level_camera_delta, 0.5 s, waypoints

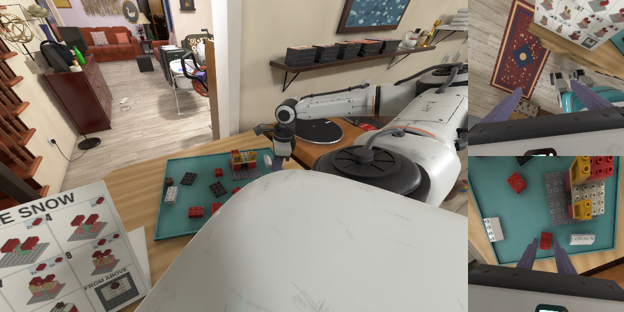R 160 484 473, 0 100 0, 12 0 99, 40. L -301 149 -210, 0 100 0, 50 0 87, 128. Base. Head -60 40. Camera 532, 0 65 76, 100 0 0

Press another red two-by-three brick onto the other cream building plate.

R501521500 L500500500 B500500500 E500500
